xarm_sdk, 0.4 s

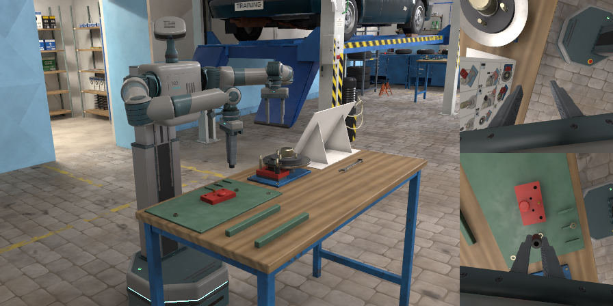R 610 -202 137, 0 0 -100, -90 44 0, 20. L 443 317 190, 0 0 -100, -92 -40 0, 60. Base. Camera 1704 -1426 621, -65 72 -27, 75 66 -3
right.set_servo_cartesian([609.6, -202.4, 136.8, 180.0, -0.1, -116.2])
right.set_gripper_position(133)
left.set_servo_cartesian([442.8, 316.6, 190.0, -179.7, 0.1, -66.6])
left.set_gripper_position(398)
base.move(0.0, 0.0, 0.0)

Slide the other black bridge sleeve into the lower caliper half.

right.set_servo_cartesian([590.0, -62.7, 157.0, 179.8, 0.1, -116.2])
right.set_gripper_position(78)
left.set_servo_cartesian([442.8, 316.9, 189.9, -179.8, 0.0, -66.6])
